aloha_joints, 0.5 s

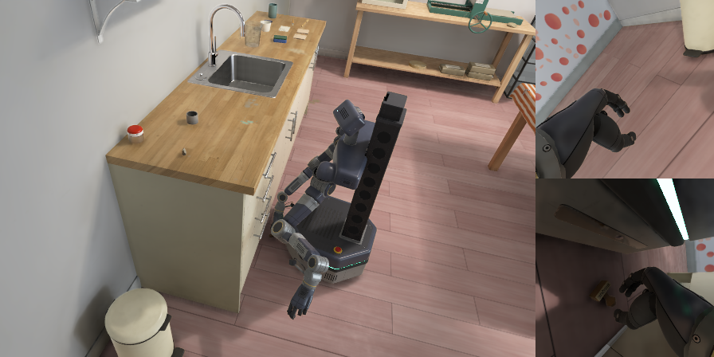R joints 14 30 -94 48 84 -35 -125, 355 52 60, 41 19 -89, -70 69 -17, 32, tips 15 23 124, 24 71 125, 6 70 125, -10 40 66, -21 39 60. L joints 69 55 64 82 -20 -84 -53, -2 720 403, 0 0 -100, -15 -99 0, 38, tips 15 -21 124, 24 -73 126, 6 -73 125, -10 -40 66, -22 -39 59. Torso joints 75. Camera -134 1570 1805, 27 -72 -64, -91 -40 7
[1.203, 0.958, 1.116, 1.438, -0.348, -1.474, -0.921, 0.39, 0.015, -0.021, 0.124, 0.024, -0.073, 0.126, 0.006, -0.073, 0.125, -0.010, -0.040, 0.066, -0.022, -0.039, 0.059, 0.250, 0.529, -1.635, 0.846, 1.471, -0.618, -2.182, 0.34, 0.015, 0.023, 0.124, 0.024, 0.071, 0.125, 0.006, 0.070, 0.125, -0.010, 0.040, 0.066, -0.021, 0.039, 0.060, 0.075]

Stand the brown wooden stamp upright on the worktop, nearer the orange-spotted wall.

[1.203, 0.958, 1.116, 1.438, -0.348, -1.473, -0.921, 0.39, 0.015, -0.020, 0.124, 0.024, -0.073, 0.126, 0.006, -0.073, 0.125, -0.010, -0.041, 0.066, -0.021, -0.039, 0.059, 0.230, 0.524, -1.618, 0.822, 1.483, -0.610, -2.206, 0.33, 0.015, 0.024, 0.124, 0.024, 0.071, 0.125, 0.006, 0.070, 0.125, -0.010, 0.040, 0.066, -0.021, 0.039, 0.060, 0.075]
